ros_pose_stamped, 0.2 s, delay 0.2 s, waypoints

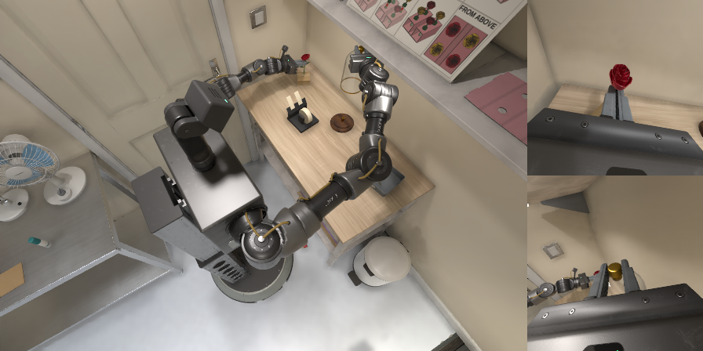R 761 169 444, 52 84 -18, 85 -53 0, 23. L 779 542 130, 95 -10 -29, -10 -100 2, 2. Base. Camera 51 -429 1139, 16 44 -88, 85 -52 -10
right_pose: {position: {x: 0.7609, y: 0.1694, z: 0.4439}, orientation: {x: -0.669, y: -0.374, z: -0.561, w: 0.313}}
right_gripper: {position: 0.0229}
left_pose: {position: {x: 0.7790, y: 0.5419, z: 0.1296}, orientation: {x: 0.804, y: -0.035, z: 0.593, w: 0.035}}
left_gripper: {position: 0.0022}
base: {forward: 0.0000, left: 0.0000, turn_left: 0.000}

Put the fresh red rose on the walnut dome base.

right_pose: {position: {x: 0.7604, y: 0.1692, z: 0.4445}, orientation: {x: -0.668, y: -0.373, z: -0.563, w: 0.313}}
right_gripper: {position: 0.0007}
left_pose: {position: {x: 0.7659, y: 0.4858, z: 0.1850}, orientation: {x: 0.805, y: -0.037, z: 0.592, w: 0.036}}
left_gripper: {position: 0.0051}
